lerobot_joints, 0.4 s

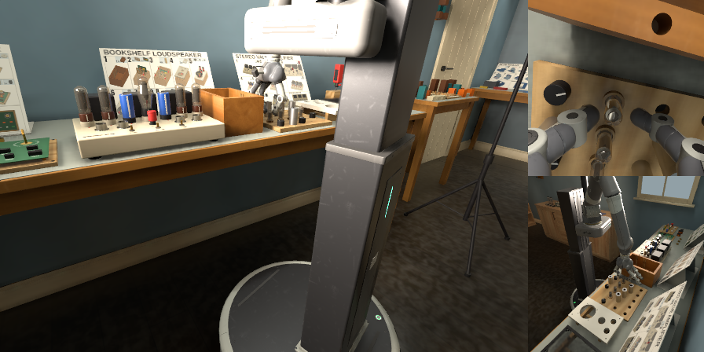R joints 50 42 15 126 -44 18 0, 396 -246 888, 1 -1 -100, 100 -10 1, 33, tips 0 -30 175, 30 121 160, 0 26 178, -30 124 157. Torso joints 885. Base. Camera -289 625 1086, 57 -71 -41, -77 -64 4
{"j1.pos": 50.4, "j2.pos": 42.1, "j3.pos": 15.2, "j4.pos": 125.8, "j5.pos": -43.9, "j6.pos": 18.1, "j7.pos": 0.1, "grip.pos": 22, "thumb_x.pos": 0.0, "thumb_y.pos": -30.2, "thumb_z.pos": 175.4, "index_x.pos": 30.3, "index_y.pos": 121.1, "index_z.pos": 160.2, "middle_x.pos": 0.0, "middle_y.pos": 26.0, "middle_z.pos": 178.2, "ring_x.pos": -30.3, "ring_y.pos": 124.2, "ring_z.pos": 157.1, "t1.pos": 885.3, "forward.pos": 0.0, "left.pos": 0.0, "turn_left.pos": 0.0}

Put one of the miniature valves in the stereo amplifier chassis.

{"j1.pos": 49.5, "j2.pos": 42.8, "j3.pos": 14.2, "j4.pos": 125.6, "j5.pos": -44.1, "j6.pos": 17.0, "j7.pos": 1.0, "grip.pos": 13, "thumb_x.pos": 0.0, "thumb_y.pos": -24.0, "thumb_z.pos": 175.5, "index_x.pos": 30.3, "index_y.pos": 124.9, "index_z.pos": 156.5, "middle_x.pos": 0.0, "middle_y.pos": 18.3, "middle_z.pos": 178.2, "ring_x.pos": -30.3, "ring_y.pos": 124.0, "ring_z.pos": 157.3, "t1.pos": 885.3, "forward.pos": 0.2, "left.pos": 0.0, "turn_left.pos": 0.0}
